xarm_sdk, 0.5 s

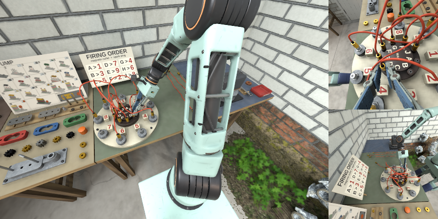R 433 94 97, -11 60 -79, 99 16 -1, 16. Base. Camera -9 105 588, 60 -25 -76, -38 -92 0
arm.set_servo_cartesian([433.0, 93.8, 97.1, -179.2, -37.6, 98.9])
arm.set_gripper_position(96)
base.move(0.0, 0.0, 0.0)

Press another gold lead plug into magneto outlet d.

arm.set_servo_cartesian([431.8, 93.6, 75.5, -179.8, -36.3, 99.2])
arm.set_gripper_position(0)
base.move(0.1, -0.1, 0.0)
